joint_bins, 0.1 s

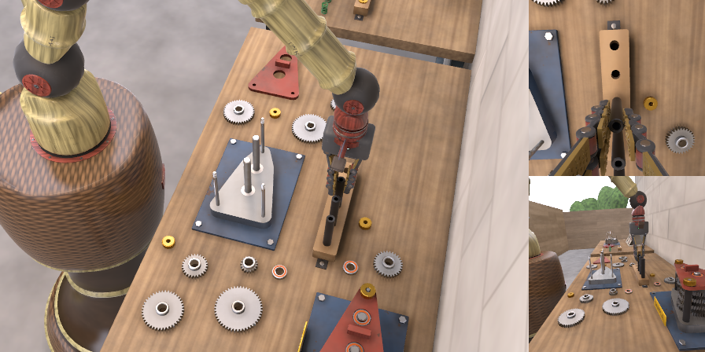R joints 14 21 28 90 0 40 -85, 596 -144 952, 0 0 -100, 94 -34 0, 16. Torso joints 263. Camera 385 -898 2018, 4 59 -80, 100 -6 0

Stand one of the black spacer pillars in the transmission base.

128 126 127 128 128 130 128 0 128
